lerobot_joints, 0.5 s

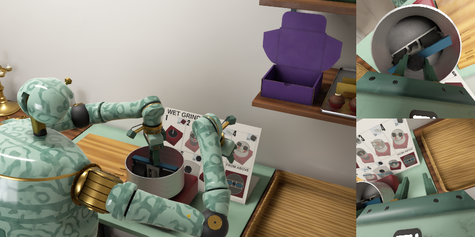R joints 58 63 -17 118 107 -123 -103, 529 -384 289, 57 -1 -82, -3 -100 -1, 36. L joints 96 -12 -73 68 -150 132 172, 477 -119 213, 0 -1 -100, 61 80 -1, 38. Torso joints 254. Base. Camera -575 -970 1133, 71 50 -49, 57 -82 -2
{"right_j1.pos": 58.0, "right_j2.pos": 62.7, "right_j3.pos": -17.4, "right_j4.pos": 118.0, "right_j5.pos": 106.7, "right_j6.pos": -123.3, "right_j7.pos": -102.8, "right_grip.pos": 33, "left_j1.pos": 96.2, "left_j2.pos": -11.7, "left_j3.pos": -72.9, "left_j4.pos": 68.3, "left_j5.pos": -149.7, "left_j6.pos": 131.8, "left_j7.pos": 172.4, "left_grip.pos": 35, "t1.pos": 254.0, "forward.pos": 0.0, "left.pos": 0.0, "turn_left.pos": 0.0}

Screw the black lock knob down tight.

{"right_j1.pos": 58.1, "right_j2.pos": 62.6, "right_j3.pos": -17.5, "right_j4.pos": 118.0, "right_j5.pos": 106.7, "right_j6.pos": -123.4, "right_j7.pos": -102.7, "right_grip.pos": 33, "left_j1.pos": 98.5, "left_j2.pos": -11.1, "left_j3.pos": -76.1, "left_j4.pos": 67.9, "left_j5.pos": -143.4, "left_j6.pos": 127.8, "left_j7.pos": 152.0, "left_grip.pos": 1, "t1.pos": 253.9, "forward.pos": 0.1, "left.pos": 0.0, "turn_left.pos": 0.0}
